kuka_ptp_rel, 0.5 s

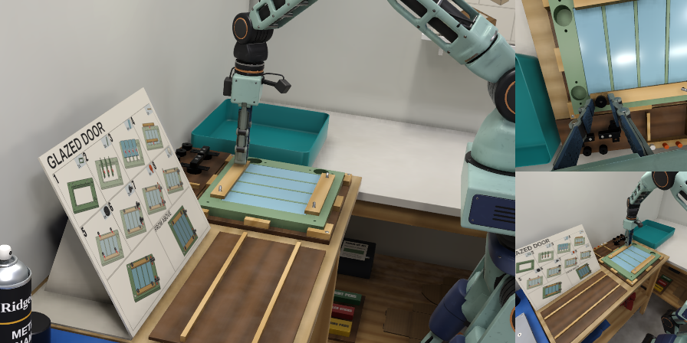R joints -6 51 -34 86 33 53 136, 576 -150 904, 0 0 -100, -13 99 0, 34. Torso joints 392. Base. Camera 198 1592 1534, 18 -92 -35, -97 -22 9

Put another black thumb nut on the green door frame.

PTP_REL {A1 3.16, A2 1.32, A3 4.87, A4 -9.11, A5 -8.86, A6 4.88, A7 -22.59}
